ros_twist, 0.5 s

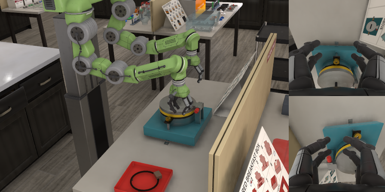R 535 -108 214, 1 7 -100, -100 8 -1, 30, tips 18 -23 147, 18 23 147, -18 23 147, -18 -23 147. L 457 269 201, 1 0 -100, 100 0 1, 80, tips 18 48 147, 18 -48 147, -18 -48 147, -18 48 147. Base. Camera 1077 -1464 1092, -42 77 -48, 89 44 -7

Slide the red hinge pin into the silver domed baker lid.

right_twist: {linear: {x: -0.067, y: -0.091, z: 0.031}, angular: {x: -0.11, y: 0.00, z: -0.15}}
right_gripper: {position: 0.030}
right_thumb: {thumb_x: 0.000, thumb_y: 0.000, thumb_z: 0.000}
right_index: {index_x: 0.000, index_y: 0.000, index_z: 0.000}
right_middle: {middle_x: 0.000, middle_y: 0.000, middle_z: 0.000}
right_ring: {ring_x: 0.000, ring_y: 0.000, ring_z: 0.000}
left_twist: {linear: {x: 0.000, y: 0.000, z: 0.000}, angular: {x: 0.00, y: 0.00, z: 0.00}}
left_gripper: {position: 0.080}
left_thumb: {thumb_x: 0.000, thumb_y: 0.000, thumb_z: 0.000}
left_index: {index_x: 0.000, index_y: 0.000, index_z: 0.000}
left_middle: {middle_x: 0.000, middle_y: 0.000, middle_z: 0.000}
left_ring: {ring_x: 0.000, ring_y: 0.000, ring_z: 0.000}
cmd_vel: {linear: {x: 0.000, y: 0.000}, angular: {z: 0.000}}
